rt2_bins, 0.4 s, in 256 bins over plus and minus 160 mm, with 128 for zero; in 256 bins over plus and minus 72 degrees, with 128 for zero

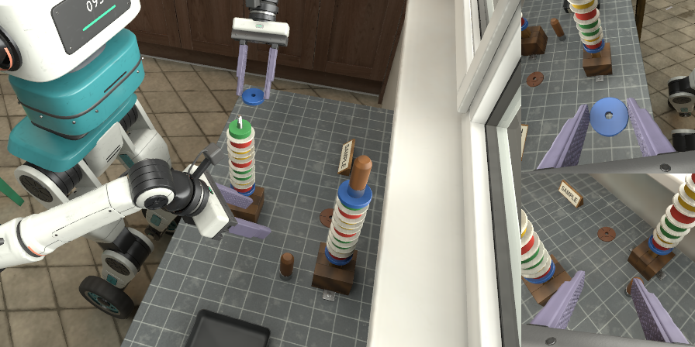R 550 -150 166, 40 51 -76, 78 -62 -1, 68. L 401 164 188, 15 -62 -77, -97 -23 0, 55. Base. Camera 763 -587 870, -27 59 -76, 91 42 0

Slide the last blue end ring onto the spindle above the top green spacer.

0 172 115 89 128 128 119 120 148 78 180 128 128 142 165 128 128 128
